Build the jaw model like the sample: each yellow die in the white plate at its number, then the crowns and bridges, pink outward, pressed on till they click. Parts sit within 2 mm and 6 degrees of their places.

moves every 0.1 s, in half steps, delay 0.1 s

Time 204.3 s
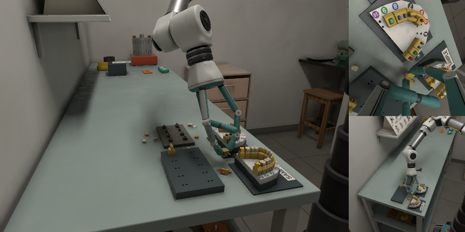C521 R529570373523591467552460425041t500553654i513506700m488505700e524460474

R425486478502520501500
R398490469504526500500
R379494466504532500500
R367500463503536502500
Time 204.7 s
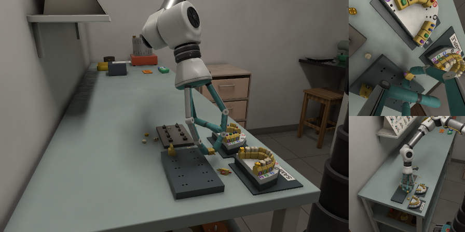C521 R518568370520592466545460420041t500553654i513506700m488505700e524460472

R363502461502538501500
R375506465501534503500
R392510468502530501500
R417514476501522503500
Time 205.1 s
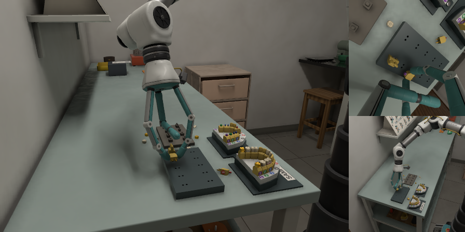C521 R497569365514592464529462412041t500553654i513506700m488505700e522463464

R443516483501516503500
R469514489499510502500
hold
hold
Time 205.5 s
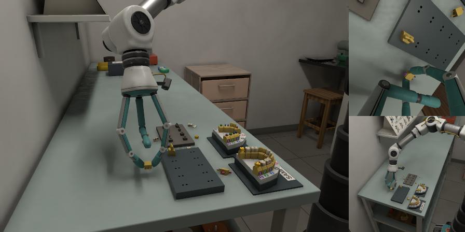C521 R486571362510593464520462410041t500553654i513506700m488505700e521467458

hold
R501498498
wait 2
R503506499
R503512499
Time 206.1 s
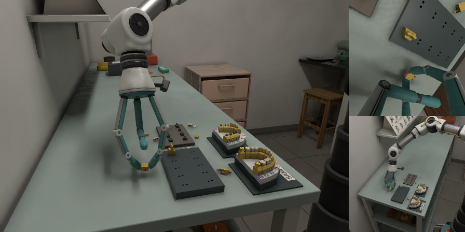C521 R485572361509592463519462410041t500553654i513506700m488505700e521468458

R503516499
R501516498
hold
R502506497
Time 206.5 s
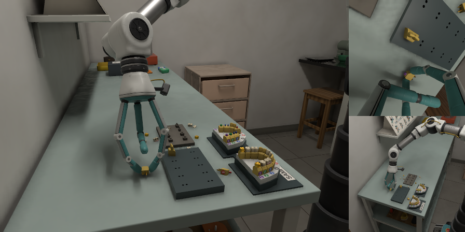C521 R485574362509592463519462410041t500553654i513506700m488505700e521469458

R504502498
hold
hold
hold
Ri503502500m497501499
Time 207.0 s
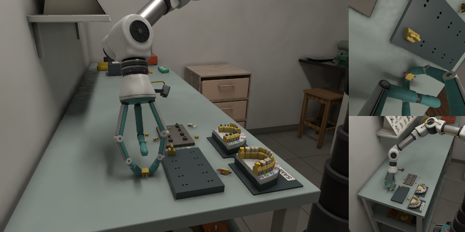C521 R485575361509592463520462410041t500553654i513506700m488505700e521470458

Ri502501499m498501499
Ri502501499
Ri503502500m496503500
Ri502502500m496504501
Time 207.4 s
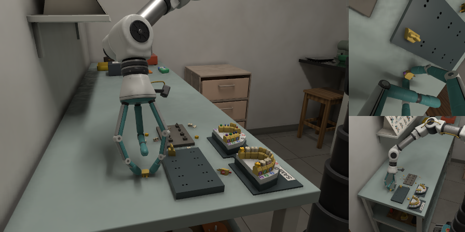C521 R485575361509592463519462410044t500553654i515507700m486506699e521470458

hold
Ri500501500m499502501
Rm500501500
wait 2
R503494499
R503488499
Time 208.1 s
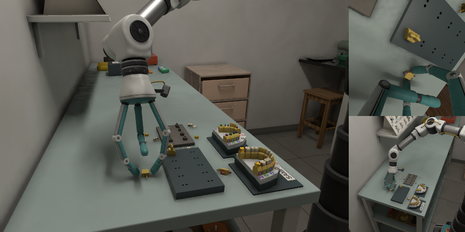C521 R485575361509592463519462410049t500553654i517509700m483510700e521470458

R501480498
R501474498
R501468498
R503466499
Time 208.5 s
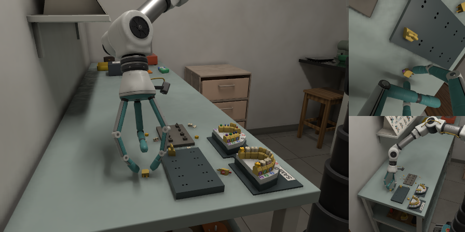C521 R485573361509592463520462410049t500553654i517509700m483510700e521469458

R504474498
hold
hold
hold
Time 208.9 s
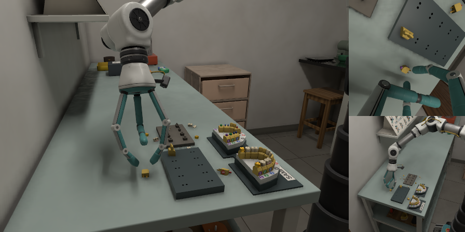C521 R485569361509592463519462410049t500553654i517509700m483510700e521466459

R503496499
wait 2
R502498501491502500500
R502498504478506499500
R504502509459510495500
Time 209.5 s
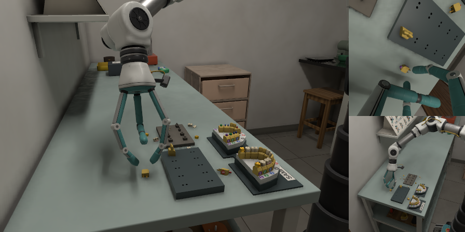C521 R485569361509592461519460410049t500553654i517509700m483510700e521466459

R505506515444514493500
R504512516436516491500
R502516517433516492500
R500518516442514492500
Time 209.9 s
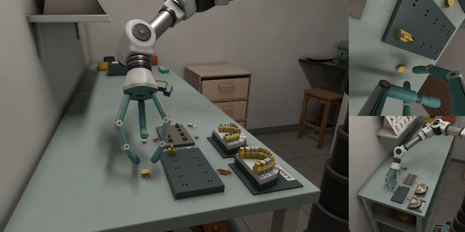C521 R486569361509577437511436424049t500553654i517509700m483510700e525478474

R499520513455510495500
R500514509471508498500
hold
R503502499
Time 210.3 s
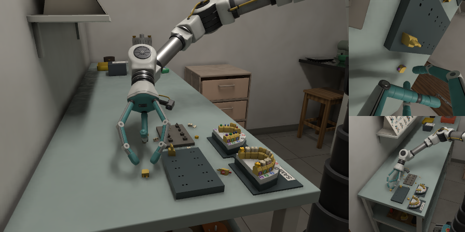C521 R485571362508560421505420440049t500553654i517509700m483510700e533496485

hold
hold
hold
R502510497
R502522497
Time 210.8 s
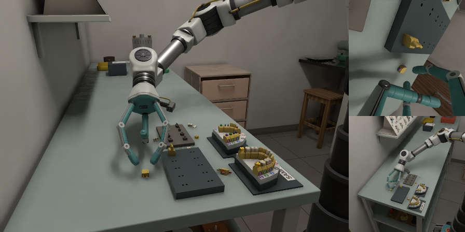C521 R485571362507559420505419441049t500553654i517509700m483510700e534499486

R502530497500498500500
R501528498
R503522499
R504516500
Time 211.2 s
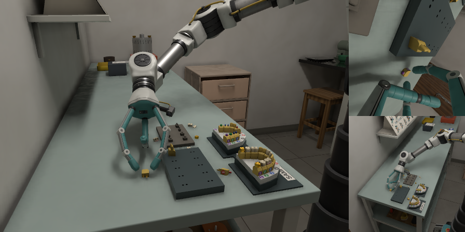C521 R485575362507559419505419441049t500553654i517509700m483510700e535501485

R503510499
hold
hold
hold
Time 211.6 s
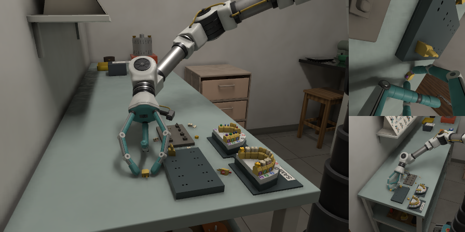C521 R485577362508559419505419441049t500553654i517509700m483510700e535503484

hold
Ri497499500m503499500
hold
Ri497498500
Ri497498500m503498500
Ri497498500
